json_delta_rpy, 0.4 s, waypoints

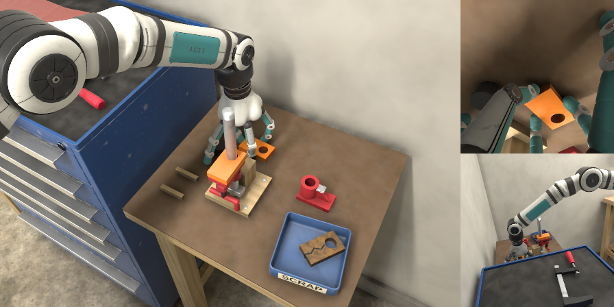R 766 85 796, 2 -8 -100, 21 -97 8, 50, tips 0 -8 147, 102 -33 137, 28 36 148, -28 35 148, -102 -33 137. Base. Camera 338 -395 1504, 40 51 -76, 74 -67 -5

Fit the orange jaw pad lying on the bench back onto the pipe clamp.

{"arm": {"position": {"x": 0.2, "y": 0.4, "z": 4.3}, "rotation": {"roll": 0.0, "pitch": 0.1, "yaw": 0.5}, "grip": 0.22, "thumb": {"thumb_x": 0.0, "thumb_y": 3.8, "thumb_z": -0.4}, "index": {"index_x": -0.3, "index_y": 0.1, "index_z": 0.2}, "middle": {"middle_x": -6.7, "middle_y": -3.8, "middle_z": -1.6}, "ring": {"ring_x": 6.8, "ring_y": -4.2, "ring_z": -1.5}, "little": {"little_x": -0.4, "little_y": 0.4, "little_z": -0.5}}, "base": {"forward": 0.0, "left": -0.1, "turn_left": 0.0}}
